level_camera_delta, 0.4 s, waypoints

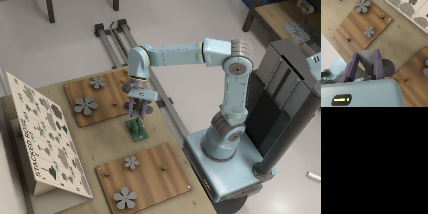R 13 1010 749, -11 69 -71, -98 3 19, 36. Camera 1166, 9 79 61, 99 -11 0

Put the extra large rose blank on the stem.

R501518499500500500490
